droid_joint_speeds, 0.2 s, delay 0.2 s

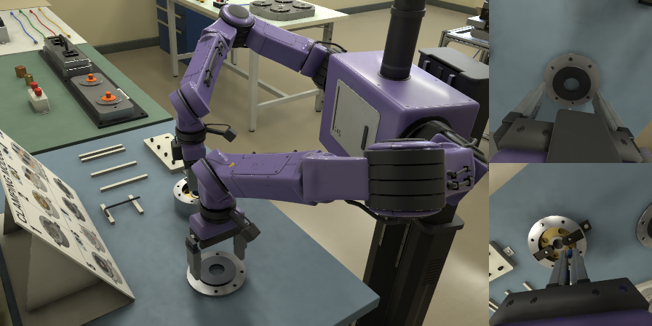R joints 115 27 65 100 -44 -89 91, 482 -74 80, 0 -1 -100, 0 100 -1, 11. L joints 122 37 50 109 -49 -77 10, 471 157 45, 1 0 -100, -95 -33 -1, 92. Torso joints 705. Base. Camera 593 786 680, -22 -82 -53, -97 25 2

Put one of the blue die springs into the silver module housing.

[0.00, 0.00, 0.00, -0.01, 0.00, 0.00, 0.00, 1.00, 0.00, 0.00, 0.00, -0.01, 0.00, 0.00, 0.00, 0.02, 0.000, 0.000, 0.000, 0.00]
